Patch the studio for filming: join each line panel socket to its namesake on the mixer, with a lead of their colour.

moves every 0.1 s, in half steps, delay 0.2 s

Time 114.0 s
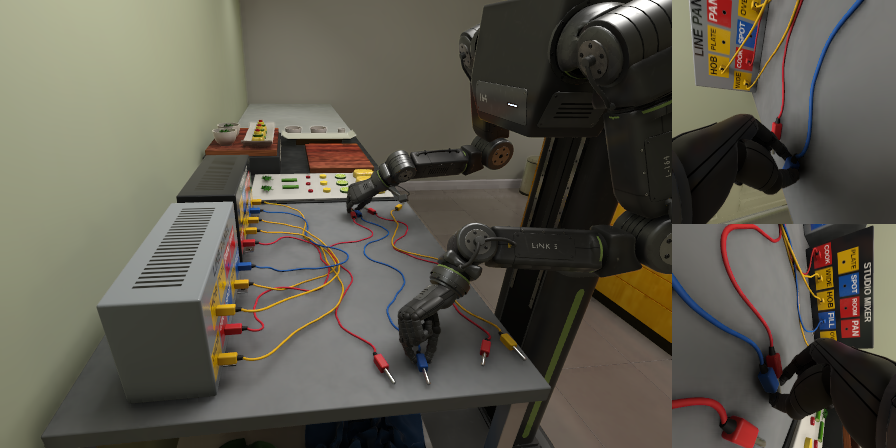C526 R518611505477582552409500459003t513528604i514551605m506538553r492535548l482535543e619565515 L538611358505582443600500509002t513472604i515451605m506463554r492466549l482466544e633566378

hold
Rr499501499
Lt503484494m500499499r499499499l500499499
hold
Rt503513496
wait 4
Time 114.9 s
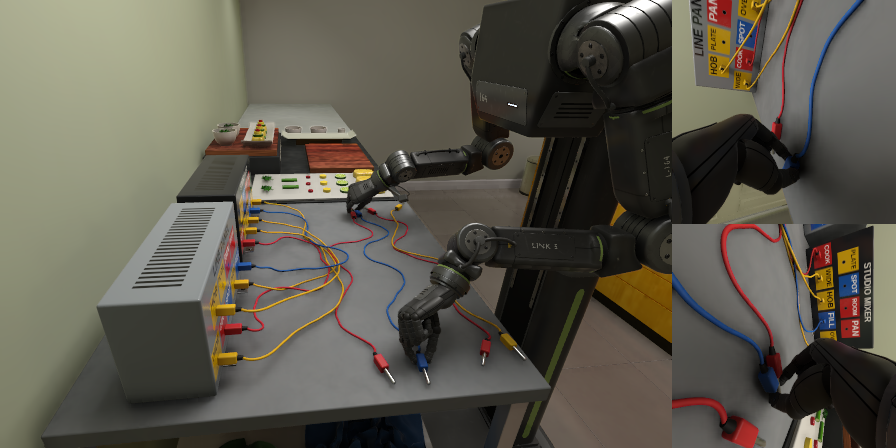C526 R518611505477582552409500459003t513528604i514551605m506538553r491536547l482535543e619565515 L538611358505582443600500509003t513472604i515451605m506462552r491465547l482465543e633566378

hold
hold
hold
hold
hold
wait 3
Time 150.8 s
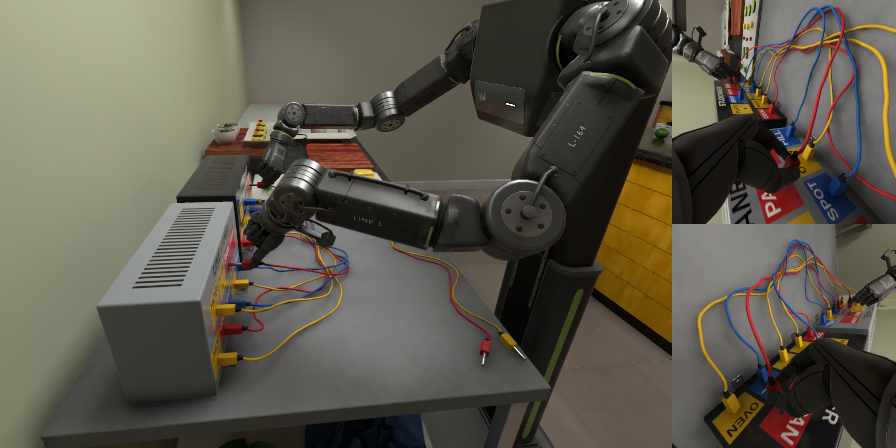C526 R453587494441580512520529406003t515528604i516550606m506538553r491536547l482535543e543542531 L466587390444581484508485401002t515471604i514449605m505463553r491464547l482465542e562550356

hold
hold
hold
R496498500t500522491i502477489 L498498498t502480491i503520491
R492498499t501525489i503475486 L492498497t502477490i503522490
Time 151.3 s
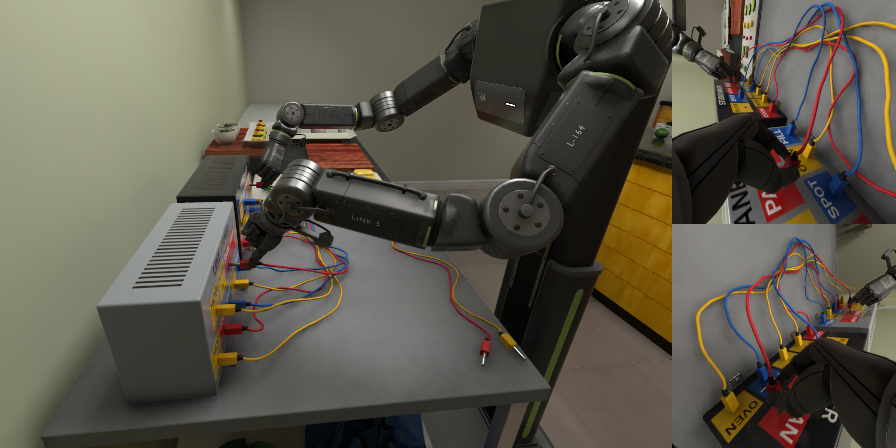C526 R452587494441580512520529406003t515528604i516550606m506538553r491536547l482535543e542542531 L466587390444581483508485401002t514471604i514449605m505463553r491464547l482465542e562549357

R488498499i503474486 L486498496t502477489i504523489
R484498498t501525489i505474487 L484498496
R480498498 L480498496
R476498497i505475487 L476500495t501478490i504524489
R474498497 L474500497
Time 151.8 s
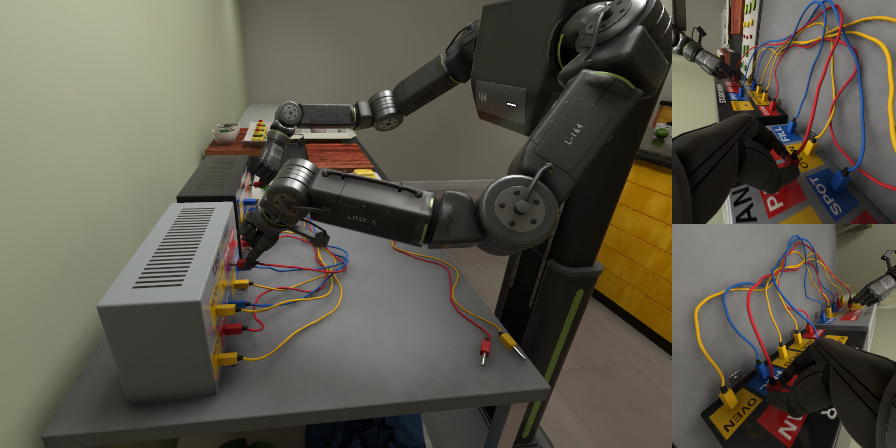C526 R451586494441580512520529406002t515528604i513549605m506538552r491536547l482535543e541541530 L464587390444581484508485401001t515470603i514449605m505463553r491464547l482465542e560549357

R472498497 L472500497
R468500496t498525489 L468500494
R466500496 L466502494
L469502492
R474502495
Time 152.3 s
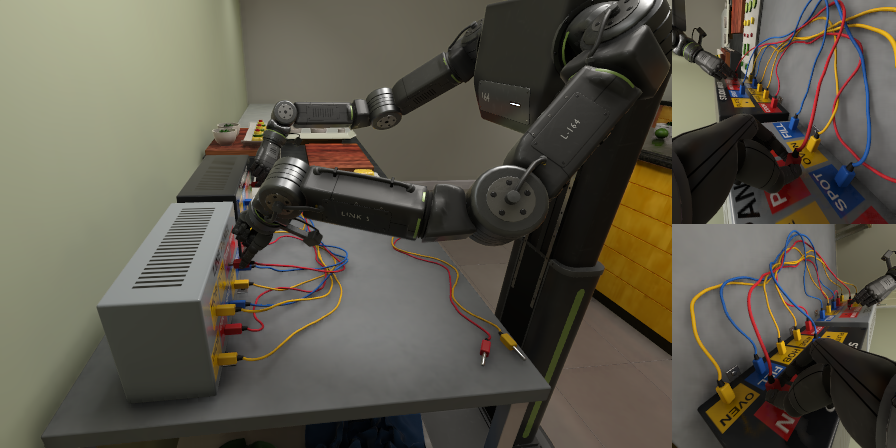C526 R448586494441580511520529406002t517529604i514549605m506538552r491536547l482535543e537540526 L461587390444581484507485401001t519470604i513450604m505463553r491464547l482465542e556547360

Rt499526488
R482500498 L486502496
hold
hold
R494500499t498513495i502487495 L494502497t498488496i502512496
R504500500t499500500i500499500 L504502498t499500500i500501500
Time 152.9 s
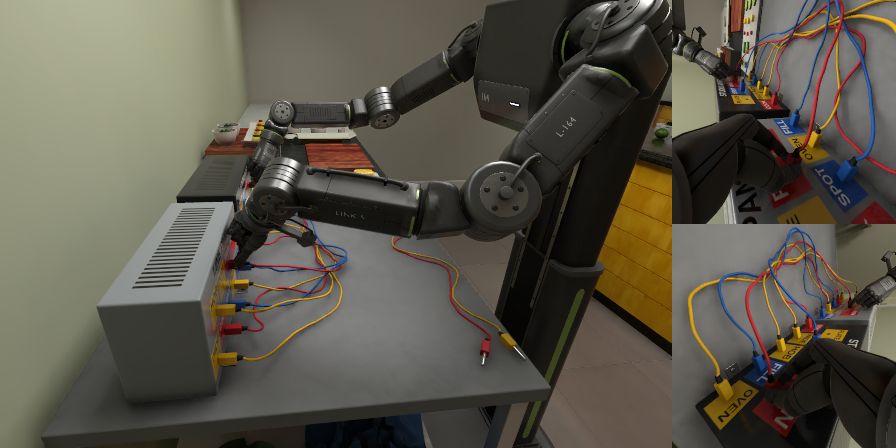C526 R447586494441580512521529406002t518529604i514548605m506538552r491536547l482535543e536539524 L459587389444581484507485401001t519470604i513450604m505463553r491464547l482465542e554546361

R506500501t500499500i500501500 L506502499t500501500i500499500
R506498501t500499500i500501500 L506500499t500501500i500499500
R510492501t500499500i500502500 L510492499t500502500i500498500
R516482502t499498500i499502500 L518482500i500498500
R530472503498504502500t497496500i499505500m500499504r500500501l500499502 L536470498498496500500t500502500
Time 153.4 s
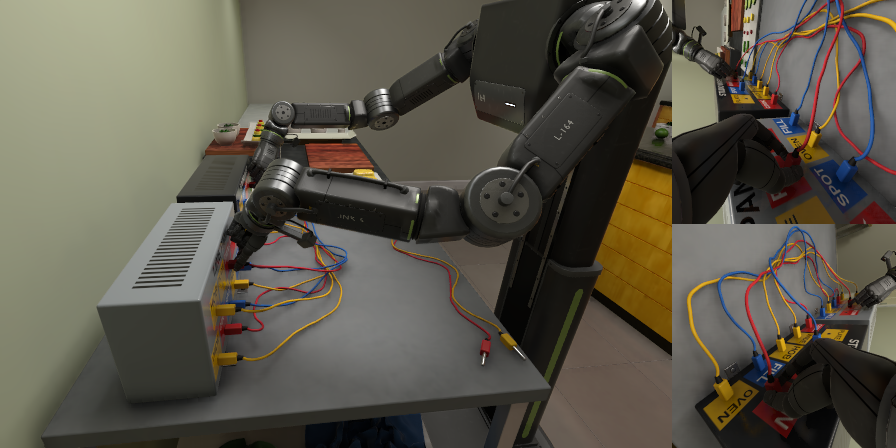C526 R447587494441580512520529406005t519526604i514551605m506538552r491536547l482535543e537540526 L459587389444581484508485401004t519472604i513448605m505463553r491464547l482465542e556547360

R544466503498510502500t496497500m500498506r500498505l501498503 L555464496494492499500
R564472507496518502500t496498500m500499506l501498505 L582470489490482499500
R582480507494526503500t497499500m500500503r500499503l500499502 L606484484488474499500t497502500m500501504r500500503l500501501e581528457
R596494509492534503500t498500500m500500502r500500502l500500501 L623498480490468499500t496503500i500499500m500501506r500502505l500502504
R604500510489540505500m500500502r500500502l500500501 L632506474492464501500t495503500m500501506r500503504l501503504
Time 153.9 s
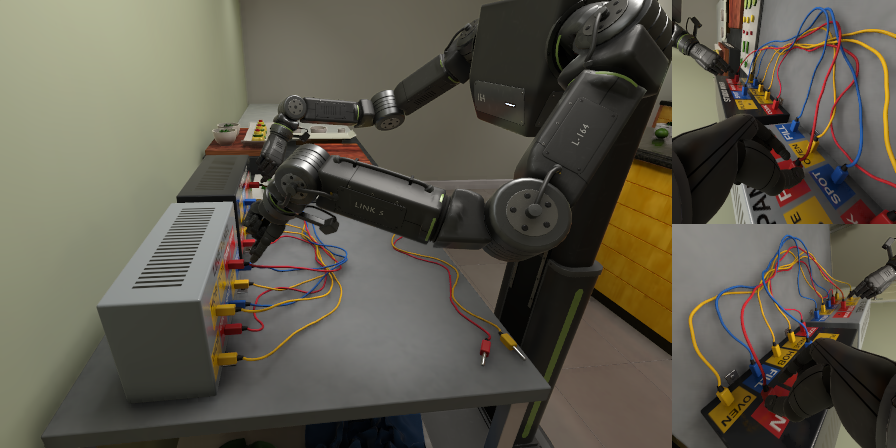C526 R454582495441579514514528405010t515523604i513556605m506536558r491534552l482533547e543541533 L469582388445580477513481403007t519474604i513446605m505463553r491464547l482465542e562548354

R608508510489542505500t499500500 L636514473496462502500i500498500m500500502r500502504l501501505
R608512508489542505500m500500502r500500502 L636520471498460502500m500500502r500500503
R608518508489542505500r500500502l500500501 L636526471504460502500m500500502
R608524508487544505500m500500502l500500501e606526524 L636532471506462505500r500500502l500500502e641512484
R610532510487544505500l500500501e612532510 L636536471507462507500m500500502e650506495
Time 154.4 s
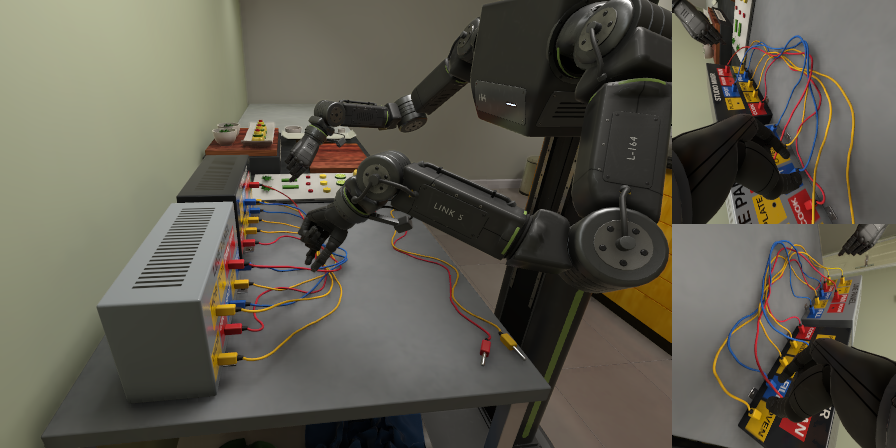C526 R476582497444578526485521403011t513523604i513556605m506536561r491534554l482533548e563545546 L496584382453579460538478410011t514477604i513444605m506464559r491466554l482467548e586554345

R610538510489544505500l501500501 L636538471509462507500e656498505
R610540510489546505500l501500501 L636538469509462507500
R610542510489546505500 L636538469509462507500m500499501
R609544512489546505500 L636540469509460507500
R609544512491546505500 L636540469509460507500
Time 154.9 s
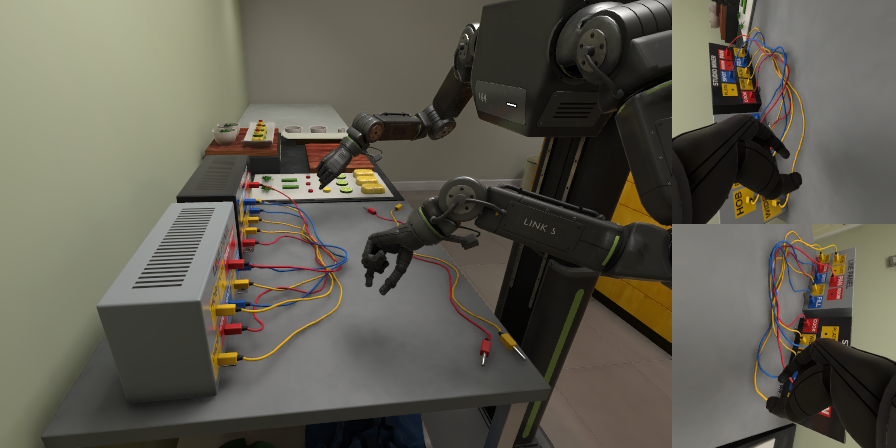C526 R498590499450579536455512411011t513523604i513556605m506536562r491534555l482533549e586551549 L524591376460579454562486423011t513477604i513444605m506464561r491466555l482467550e617555343

R609544512491546505500 L636540469509460507500
R609544512491544505500 L636540469507462507500
R605542512491542505500 L632538470507462507500
R597540511492540503500 L626536472507464507500
R576532508494532501500 L603530477506470505500
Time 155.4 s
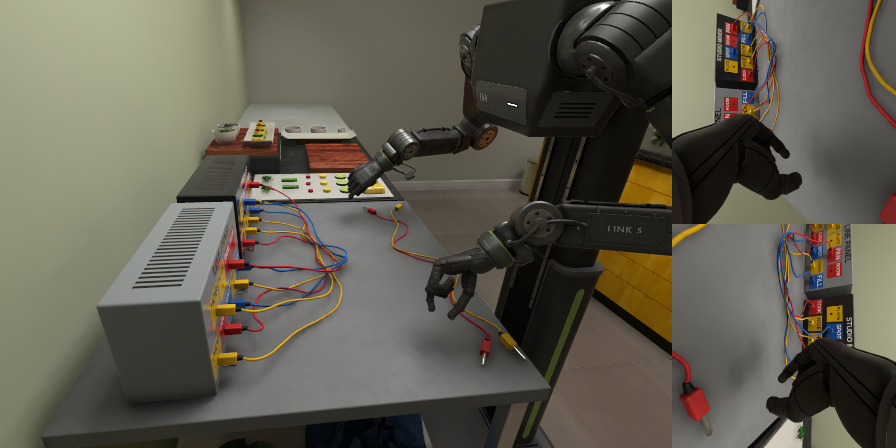C526 R521599502460581544429503430011t513523604i513556605m506536562r491534555l482533550e615556538 L552599370469581451581496441011t513477604i513444605m506463562r491466555l482467550e649546355

R554524506496524502500 L574522482504478502500
R528514503 L542514489
L517508494500494500500
hold
hold
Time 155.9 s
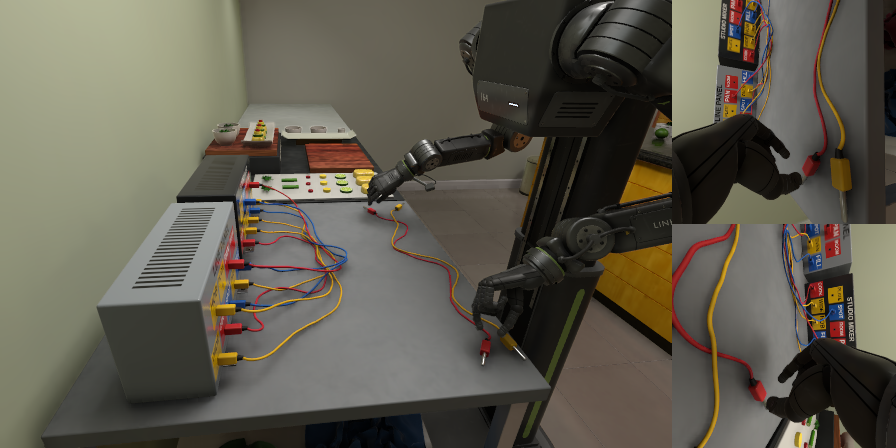C526 R534604504467582547417499444011t513523604i513556605m506536562r491534555l482533550e635554523 L569603366475582449590500456011t513477604i513444605m506463562r491466555l482467550e667536372

hold
R500500500
hold
L498500502
L496500502
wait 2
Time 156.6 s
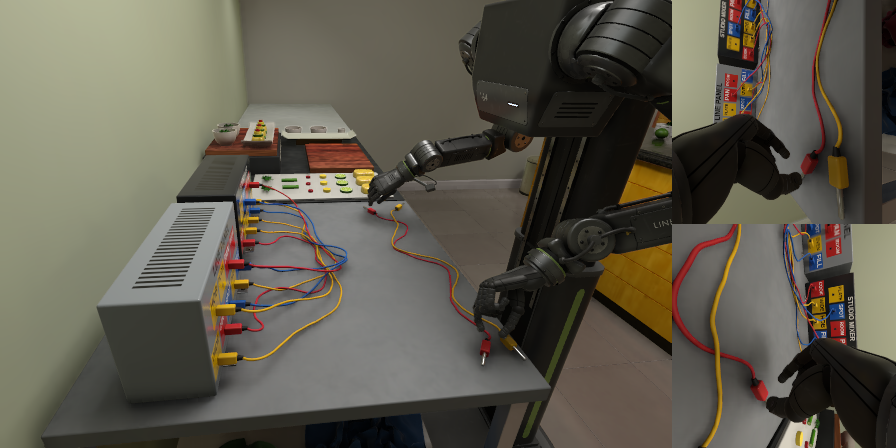C526 R535604504467582547417499444011t513523604i513556605m506536562r491534555l482533550e636554522 L569604366475582448590500456011t513477604i513444605m506463562r491466555l482467550e667536373

hold
R496508502 L498510500500502500500
R494518501500498498500 L496522498
R494528501 L496532498
R496534502 L496534500500502500500
R498532502 L498530500
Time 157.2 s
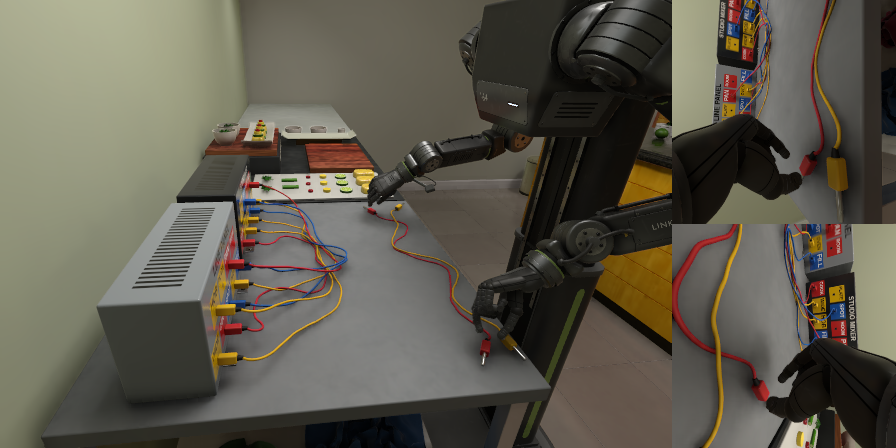C526 R534605504467582547417499444011t513523604i513556605m506536562r491534555l482533550e635554522 L569605366475582449590500456011t513477604i513444605m506463562r491466555l482467550e667536373

R498526500 L498524502
L500516500
hold
hold
Rt500503500i500497500 Lt499499501
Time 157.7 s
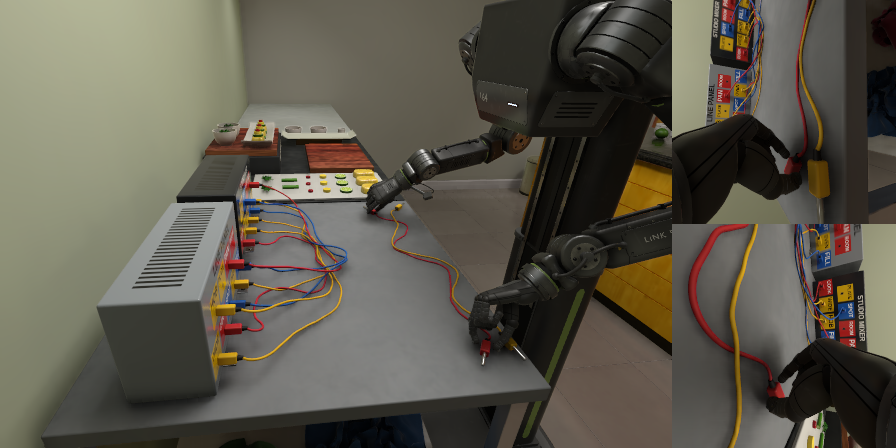C526 R534611504468582547417500444011t513523604i513556605m506536562r491534555l482533550e634555521 L569611366474582449589500455011t513477604i513444605m506463562r491466555l482467550e665539374

Rt500505500i500495500 Lt499496501i499503501
R500502502i500495500 L498502500
Rt499504500i500494500 Lt500494500i500504500
Rt500504500i501494500 Lt500494500i501507500
Rt500502499i500497499 Lt500494500
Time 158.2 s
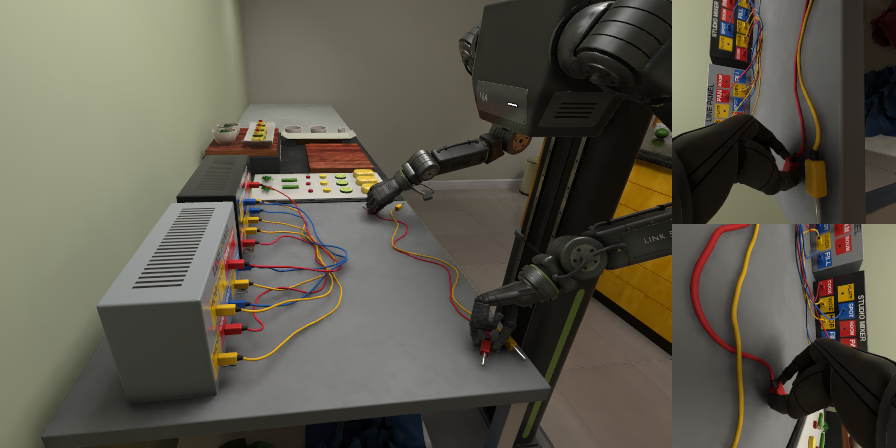C526 R534611504468582547417500444005t513527605i513552606m506536562r491534555l482533550e634555521 L569611366474582449589500455007t513474605i513446606m506463562r491466555l482467550e665539374

Rt501508497i501491496m500500499r500500499l500500499 Lt500498499i500502499
Rt502514495i503486494m500500497r500500497l500500498 Lt501492497i501507497m500500499
R498500500t502517494i503484494 Lt501486494i502513494m500500497r500500497l500500498
Rm500500497l501500498 Lt502482493i503516494l501500498
Rm500500497r500500498l501501498 Lt502483494m500500497
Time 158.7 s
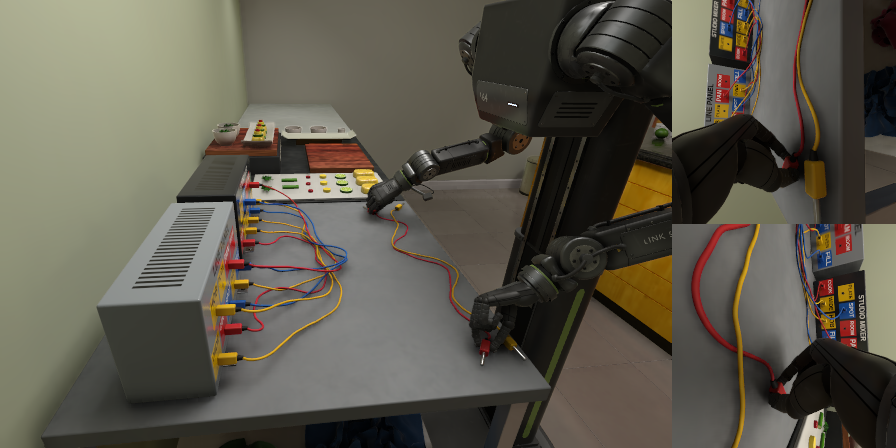C526 R534611504468582547417500444002t513528604i514550605m506536561r491534554l482533548e634555521 L569611366474582449589500455003t513471605i513449605m506463562r491466555l482467550e665540374

Rr500500498 Lm500500497r500500498l501499498
Rm500500497r500500498l500500498 Lt502484494r500500498
Li502516494m500500497r500500498l500500498
Rm500500497r500500498l500500498
Lm500500498r500500498l500500498
Lm500500498r500500498
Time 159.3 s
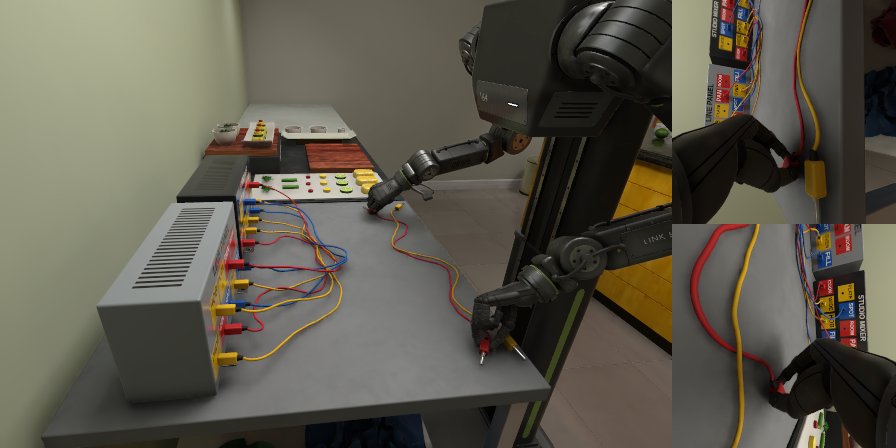C526 R534611504468582547417500444002t513528604i514549605m506537556r492534551l482533545e634555521 L569611366474582449589500455001t513470604i514449605m506463557r492466551l482466546e665540374

Rt503516495m500501498r500501498l500501499
hold
R496502500 Lm500499498r500499499l500499499
hold
hold
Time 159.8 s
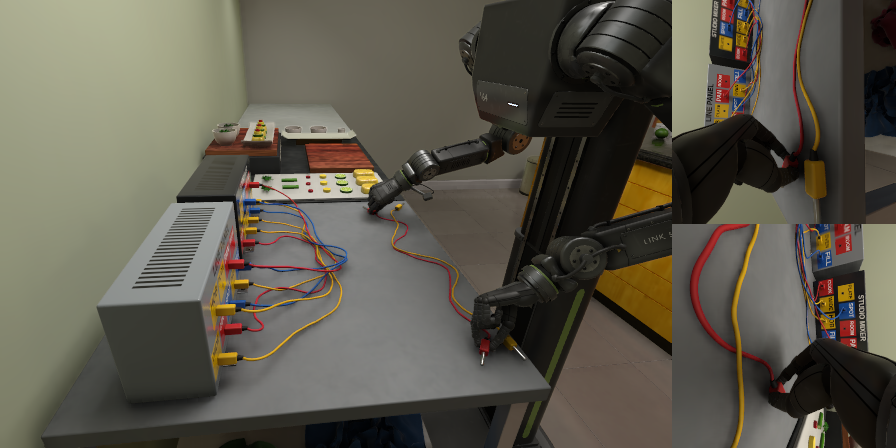C526 R534611504468582547417500444002t513528604i514550605m506537553r492535548l482534543e634555521 L569611366474582449589500455001t513470604i513449605m506463554r492466549l482466544e665540374

hold
R498496500 L500492500r500499499l500499499
R498490500500498500500 L498480502500504500500
R496476500502494498500 L491462505498510498500
R492462497502488498500 L479446510498516498500
R481448494504480496500 L451440521496524496500
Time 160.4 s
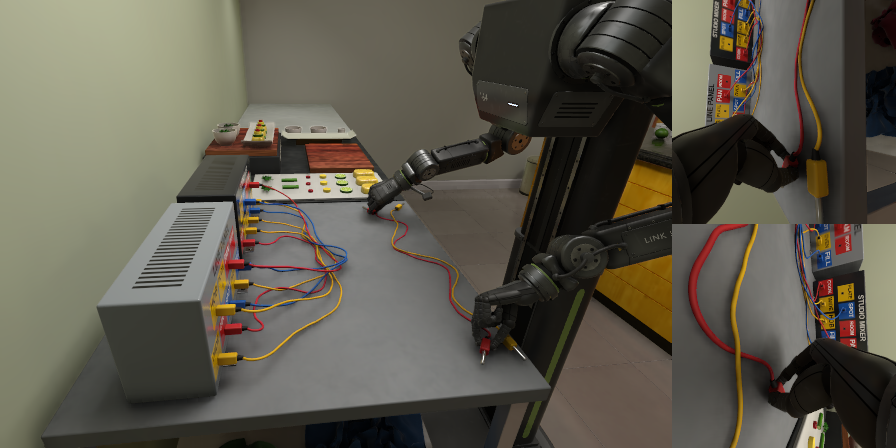C526 R533611504468582547418500443002t513528604i514550605m506538553r492535548l482535543e634555522 L569610366474582449589500455002t513470604i513449605m506462553r492465547l482465543e665539373

R465442488506474497500 L424442532494530495500
R442442481507468495500 L399448541493532493500
R422444473507464495500 L386452548493532493500e383562414
R411446470507462493500e370512562 L380454551493532493500e363570428
R405446469509462493500e361508551 L377454553493534493500e349568443
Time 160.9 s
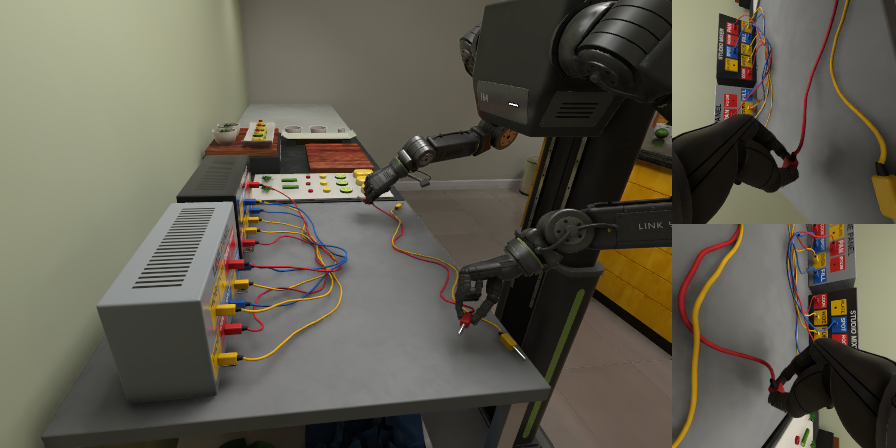C526 R529601502463581545426503433002t514528604i514550605m506538553r492535548l482535543e626554533 L558599371468581451580496441002t513470604i513449605m506462553r492465547l482465543e657540358

R403446469509462493500 L377454553493534491500
R403444467509462493500 L377454553493534491500
R403446467507462493500 L377454553493534493500
R403450467507462495500 L375454554493534493500
R401458467507462495500 L375456554495532493500
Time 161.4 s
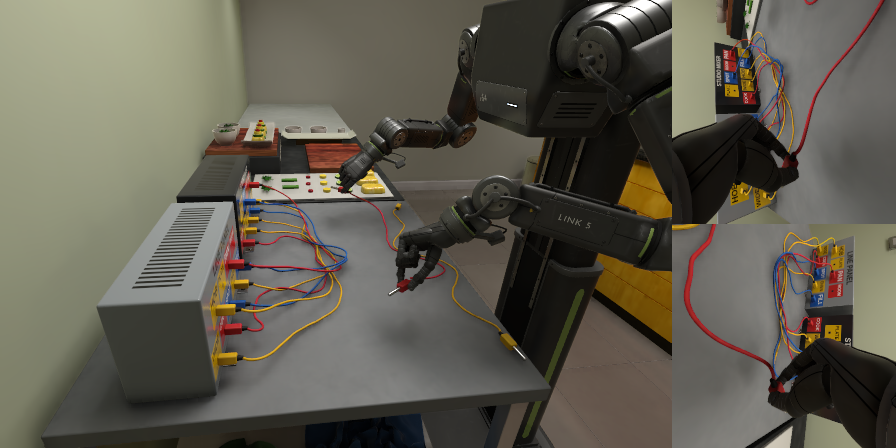C526 R509590495455581539447511416002t514528604i514550605m506538553r492535548l482535543e598556544 L533590382462580455564488424002t513470604i513449605m506462553r492465547l482465543e627554346

R399466467504460496500 L375460554496532496500
R397478464504460498500 L375470556502532498500e361508537
R395488464502460500500 L375480556506530501500
R396494462502462502500e404490455 L373488556510530503500
R397500464502462502500e407488447 L373494556511528505500
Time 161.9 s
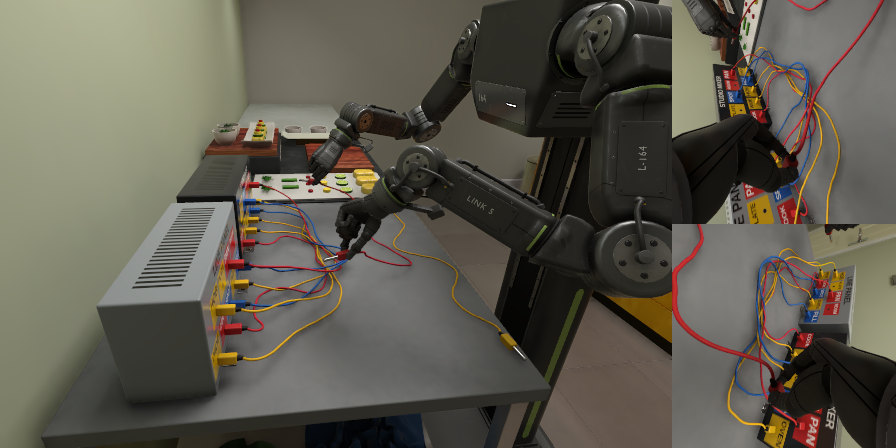C526 R488582488449581530473518406002t514528604i514550605m506538553r492535548l482535543e571552543 L506582393456580460545481413002t513470604i513449605m506462553r492465547l482465543e594559349

R405506465502464500500 L375500552511530505500
R415514470502466500500 L382506547509528505500
R432524478502470500500 L399518535508528505500
R449530486502474500500 L421528523506526503500
R469526492502480500500 L447530510504520502500
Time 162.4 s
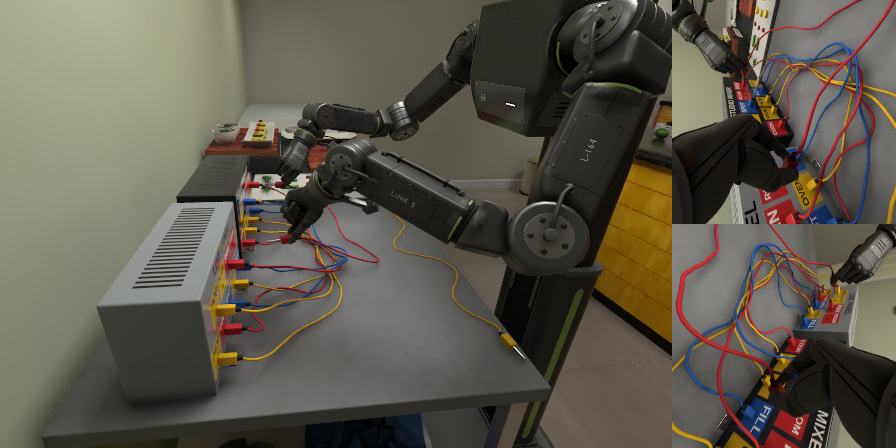C526 R467583481443580518498520402002t514528604i514550605m506538553r492535548l482535543e553549534 L480582404448582475526487404002t513470604i513449605m506462553r492465547l482465543e571556358

R482520496502488500500 L469526505502514502500
L486516500
R498504498
L500502500500502500500
hold
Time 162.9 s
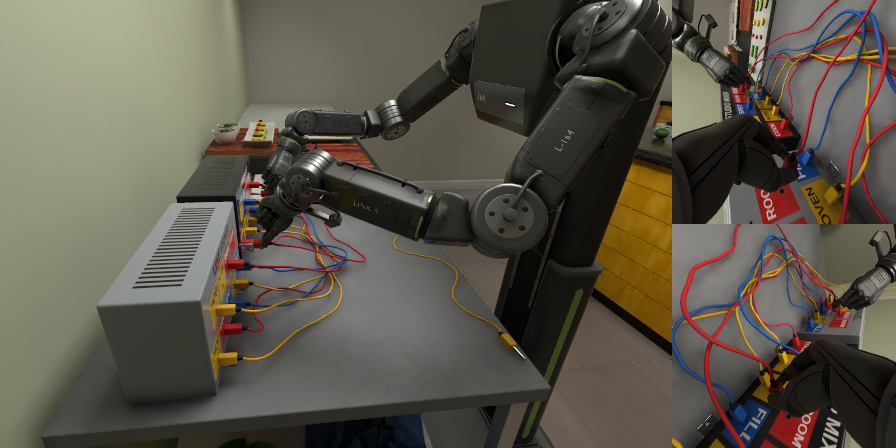C526 R459588479441580511511522403002t514528604i514550605m506538553r492535548l482535543e546547529 L468587407444581484513489401002t513470604i513449605m506462553r492465547l482465543e562553362

hold
hold
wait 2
R506496499 L506498499
R506496499500498500500
L506498499
